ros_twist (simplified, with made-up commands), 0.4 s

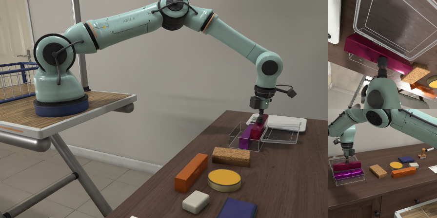R 841 276 80, -10 6 -99, 67 -73 -11, 0. Camera 996 -682 395, -47 84 -27, 88 48 -3

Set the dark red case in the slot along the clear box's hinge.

twist: {linear: {x: -0.005, y: 0.002, z: -0.020}, angular: {x: -0.05, y: -0.16, z: 0.00}}
gripper: {position: 0.000}
